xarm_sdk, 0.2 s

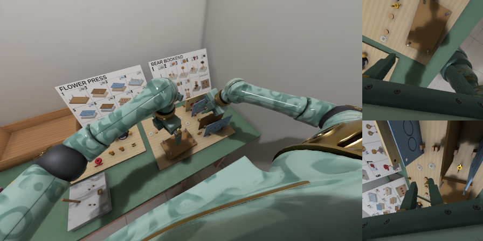R 436 -328 987, 51 27 -82, -82 -16 -56, 23. L 369 -109 1017, 1 0 -100, -96 -27 -1, 110. Base. Camera 109 -35 1441, 54 -28 -79, -46 -89 0
right.set_servo_cartesian([435.9, -327.8, 986.9, -145.9, 8.0, -73.7])
right.set_gripper_position(181)
left.set_servo_cartesian([368.6, -109.5, 1017.4, -179.6, 0.1, -74.6])
left.set_gripper_position(850)
base.move(0.0, 0.0, 0.0)

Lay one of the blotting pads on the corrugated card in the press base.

right.set_servo_cartesian([470.3, -361.5, 996.1, -157.4, 9.1, -76.4])
left.set_servo_cartesian([368.8, -109.6, 1017.5, -179.6, 0.1, -74.6])
base.move(0.1, -0.1, 0.0)
